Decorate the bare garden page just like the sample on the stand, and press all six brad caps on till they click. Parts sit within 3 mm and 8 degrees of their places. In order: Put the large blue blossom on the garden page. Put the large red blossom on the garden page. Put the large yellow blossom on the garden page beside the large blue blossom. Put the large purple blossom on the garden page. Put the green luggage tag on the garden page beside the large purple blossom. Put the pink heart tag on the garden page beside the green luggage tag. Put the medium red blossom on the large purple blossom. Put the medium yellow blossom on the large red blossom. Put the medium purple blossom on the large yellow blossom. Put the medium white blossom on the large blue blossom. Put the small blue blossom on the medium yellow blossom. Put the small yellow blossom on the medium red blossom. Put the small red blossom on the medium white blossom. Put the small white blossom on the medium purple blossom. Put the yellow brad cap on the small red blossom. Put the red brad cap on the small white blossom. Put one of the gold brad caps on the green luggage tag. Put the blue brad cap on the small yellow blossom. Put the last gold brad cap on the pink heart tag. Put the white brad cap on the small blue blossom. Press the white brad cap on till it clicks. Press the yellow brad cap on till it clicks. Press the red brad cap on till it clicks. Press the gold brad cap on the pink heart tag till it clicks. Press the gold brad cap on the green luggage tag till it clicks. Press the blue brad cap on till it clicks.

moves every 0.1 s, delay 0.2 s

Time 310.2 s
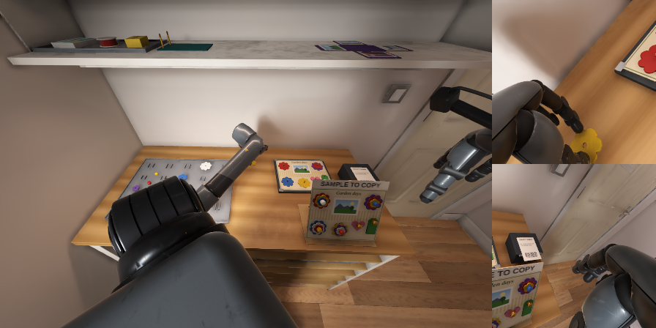C545 R589561299499600500580501559096t517487622i529606623m506607625r482607621e608531205 L510639401495600494471493405012t517474624i525435624m506455564r486458556e453618310 E554544

L551500504503511498500
L551501504503511498500
L547502503502510498500
L540505502502509498500
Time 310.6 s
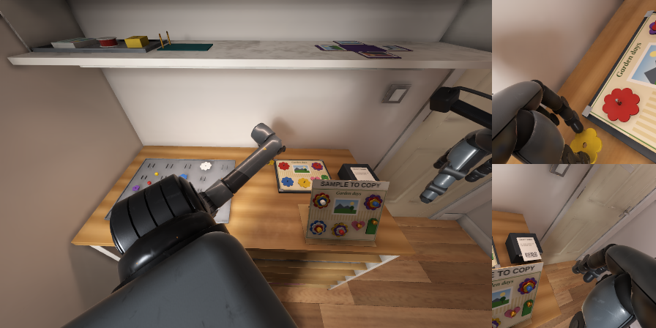C545 R589561299499600500580501559096t517487622i529606623m506607625r482607621e608531205 L533640402497600498455497411012t517474624i525435624m506455564r486458556e464617316 E554544

L528509501501506498500
L517509500501504498500
hold
hold
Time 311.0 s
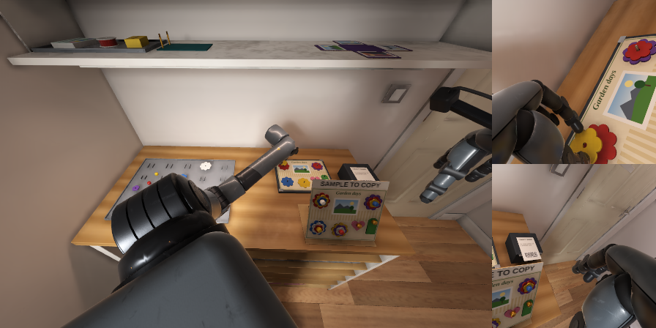C545 R589561299499600500580501559096t517487622i529606623m506607625r482607621e608531205 L548643404499600499445499416012t517474624i525435624m506455564r486458556e473615320 E554544

hold
L500500500
hold
L501502501
L501502501
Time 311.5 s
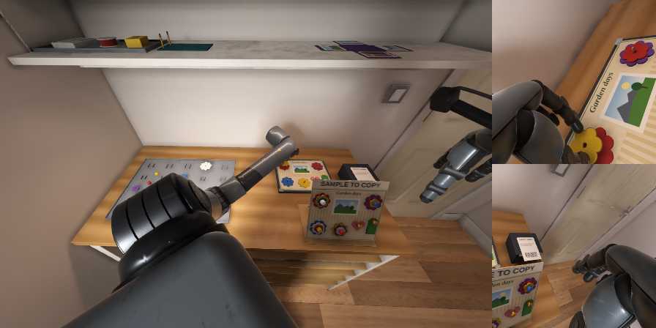C545 R589561299499600500580501559096t517487622i529606623m506607625r482607621e608531205 L549643404500600500444500417012t517474624i525435624m506455564r486458556e474615320 E554544

L501502500
L500503500
L500504500
L500503499
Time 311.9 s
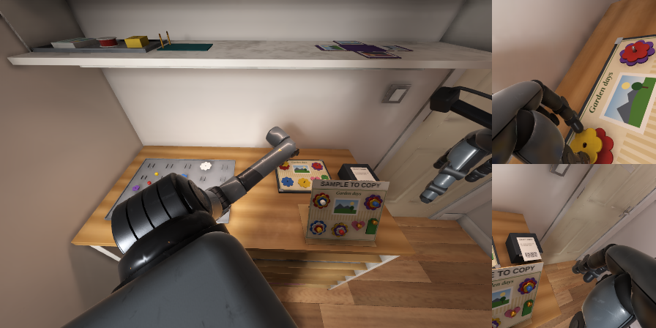C545 R589561299499600500580501559096t517487622i529606623m506607625r482607621e608531205 L549644404500600500444500417012t517474624i525435624m506455564r486458556e474615320 E554544

hold
hold
L500500500
hold
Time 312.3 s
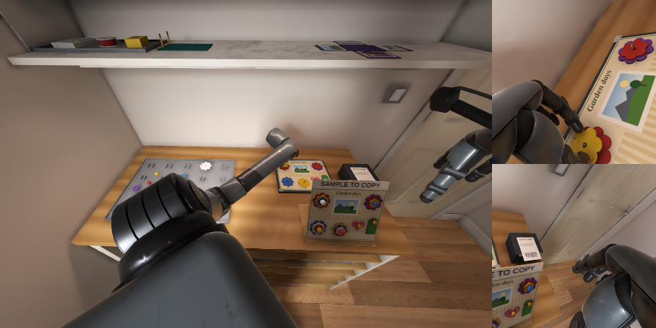C545 R589561299499600500580501559096t517487622i529606623m506607625r482607621e608531205 L549645404500600500444500417012t517474624i525435624m506455564r486458556e474615320 E554544

L500501500
L500503500
L500505500
L500505500
L500504499
hold
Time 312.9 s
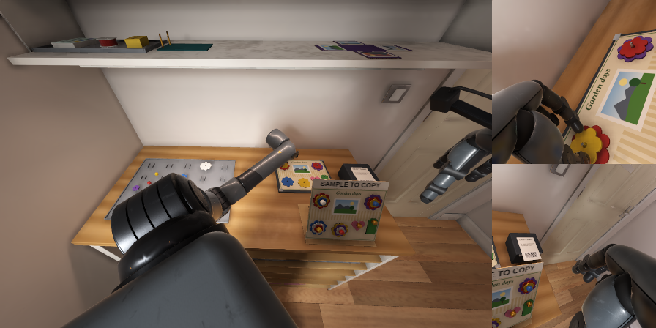C545 R589561299499600500580501559096t517487622i529606623m506607625r482607621e608531205 L549647404500600500444500417012t517474624i525435624m506455564r486458556e474615320 E554544

hold
hold
Lt501494499i500506499m500500501r500500501
Lt501498499i500502499m500501505r500501504
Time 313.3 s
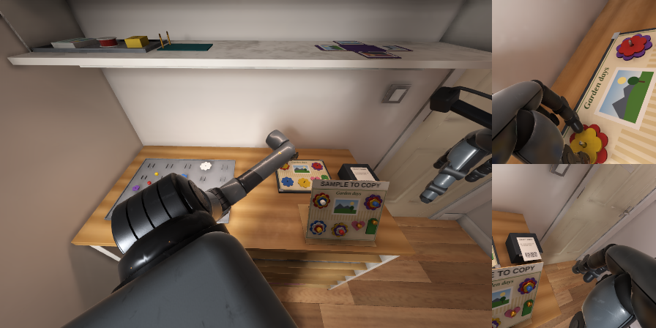C545 R589561299499600500580501559096t517487622i529606623m506607625r482607621e608531205 L549647404500600500444500417012t517474624i525435624m506455564r486458556e474615319 E554544

Lt500502500i500497500m500502508r500501505
Lt500503500i500496500m500500506r500503507
Lt500503500i500496501m500500506r500501507
Lm500500504
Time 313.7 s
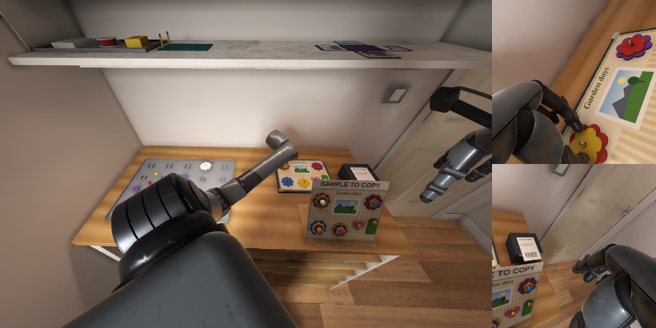C545 R589561299499600500580501559096t517487622i529606623m506607625r482607621e608531205 L549647404500600500444500417013t517475623i525433624m506457570r487459561e474615319 E554544

Lm500500503
hold
L500498500
L500496500
L495492499
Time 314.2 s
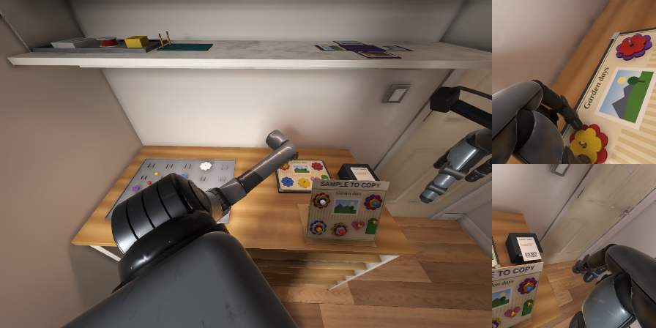C545 R589561299499600500580501559096t517487622i529606623m506607625r482607621e608531205 L549647404500600500444500417017t517477623i526430625m506456575r487460567e474615319 E554544

L486490497500499500500
L474491494500497499500
L461493491500496499500e468506487
L454496488501495498500
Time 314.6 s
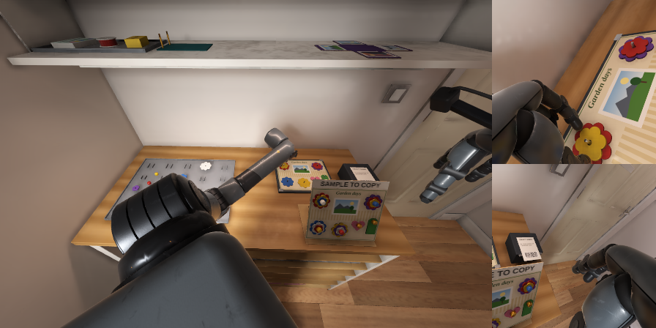C545 R589561299499600500580501559096t517487622i529606623m506607625r482607621e608531205 L547645403500600500445500417017t517477623i526430625m506456575r487460567e472616319 E554544

L450498487501495498500
L449500487500495499500
L449500487500494499500
L449500487500494498500
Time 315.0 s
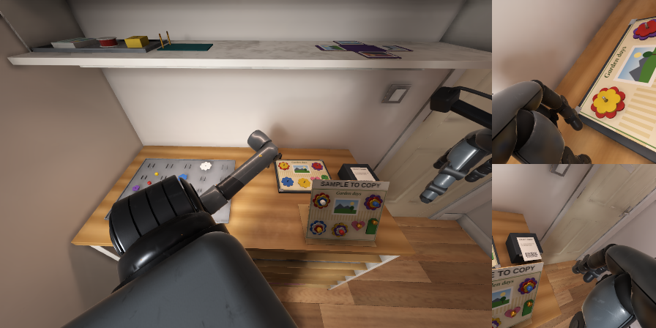C545 R589561299499600500580501559096t517487622i529606623m506607625r482607621e609531205 L528643398503600502450503413017t517477623i526430625m506456575r487460567e457619310 E554544

L448500486500495498500
L449500486501495499500
L450500486501494499500
L449500486500494499500
